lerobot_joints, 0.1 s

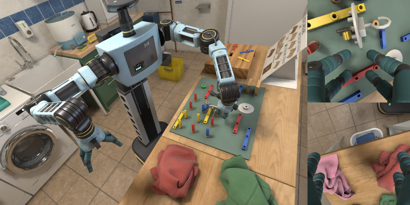R joints -49 84 66 114 -86 108 110, 361 -442 257, 0 0 -100, 0 100 0, 112, tips 19 -66 131, 19 66 131, -19 66 131, -19 -66 131. L joints 87 9 -105 56 -90 97 135, 530 132 94, -18 35 -92, 7 94 35, 22, tips 19 19 131, 19 -19 131, -19 -19 131, -19 19 131. Torso joints 727. Base. Camera 796 -450 776, -62 40 -68, 67 71 -19
{"right_j1.pos": -48.6, "right_j2.pos": 84.3, "right_j3.pos": 66.4, "right_j4.pos": 114.2, "right_j5.pos": -86.2, "right_j6.pos": 107.6, "right_j7.pos": 109.8, "right_grip.pos": 100, "right_thumb_x.pos": 18.6, "right_thumb_y.pos": -65.8, "right_thumb_z.pos": 131.2, "right_index_x.pos": 18.6, "right_index_y.pos": 65.7, "right_index_z.pos": 131.2, "right_middle_x.pos": -18.6, "right_middle_y.pos": 65.7, "right_middle_z.pos": 131.2, "right_ring_x.pos": -18.6, "right_ring_y.pos": -65.7, "right_ring_z.pos": 131.2, "left_j1.pos": 86.8, "left_j2.pos": 9.0, "left_j3.pos": -105.1, "left_j4.pos": 56.2, "left_j5.pos": -90.3, "left_j6.pos": 97.5, "left_j7.pos": 135.3, "left_grip.pos": 20, "left_thumb_x.pos": 18.7, "left_thumb_y.pos": 19.2, "left_thumb_z.pos": 130.8, "left_index_x.pos": 18.6, "left_index_y.pos": -19.1, "left_index_z.pos": 130.9, "left_middle_x.pos": -18.6, "left_middle_y.pos": -18.6, "left_middle_z.pos": 131.3, "left_ring_x.pos": -18.6, "left_ring_y.pos": 18.8, "left_ring_z.pos": 130.7, "t1.pos": 726.6, "forward.pos": 0.0, "left.pos": 0.0, "turn_left.pos": 0.0}

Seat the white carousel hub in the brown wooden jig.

{"right_j1.pos": -48.6, "right_j2.pos": 84.3, "right_j3.pos": 66.4, "right_j4.pos": 114.2, "right_j5.pos": -86.2, "right_j6.pos": 107.6, "right_j7.pos": 109.8, "right_grip.pos": 100, "right_thumb_x.pos": 18.6, "right_thumb_y.pos": -65.8, "right_thumb_z.pos": 131.2, "right_index_x.pos": 18.6, "right_index_y.pos": 65.7, "right_index_z.pos": 131.2, "right_middle_x.pos": -18.6, "right_middle_y.pos": 65.7, "right_middle_z.pos": 131.2, "right_ring_x.pos": -18.6, "right_ring_y.pos": -65.7, "right_ring_z.pos": 131.2, "left_j1.pos": 85.7, "left_j2.pos": 10.9, "left_j3.pos": -106.1, "left_j4.pos": 58.7, "left_j5.pos": -91.2, "left_j6.pos": 96.4, "left_j7.pos": 146.1, "left_grip.pos": 20, "left_thumb_x.pos": 18.6, "left_thumb_y.pos": 19.2, "left_thumb_z.pos": 131.1, "left_index_x.pos": 18.6, "left_index_y.pos": -18.9, "left_index_z.pos": 130.9, "left_middle_x.pos": -18.6, "left_middle_y.pos": -18.8, "left_middle_z.pos": 131.6, "left_ring_x.pos": -18.6, "left_ring_y.pos": 18.9, "left_ring_z.pos": 130.6, "t1.pos": 726.6, "forward.pos": 0.0, "left.pos": 0.0, "turn_left.pos": 0.0}
